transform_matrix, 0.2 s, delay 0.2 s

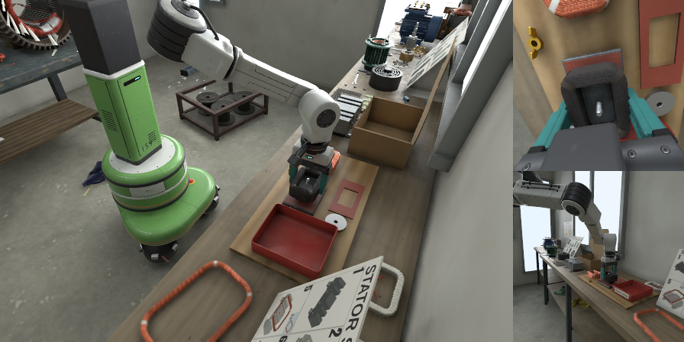R 816 -188 69, 0 0 -100, 100 -1 0, 76. Base. Camera 968 -796 636, -34 67 -65, 89 47 1
matrix: 0.010 1.000 0.000 0.816 1.000 -0.010 -0.003 -0.188 -0.003 0.000 -1.000 0.069; gripper: 0.076
base: 0.000 0.000 0.000

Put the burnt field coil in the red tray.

matrix: 0.009 1.000 0.001 0.824 1.000 -0.009 -0.002 -0.225 -0.002 0.001 -1.000 0.123; gripper: 0.066
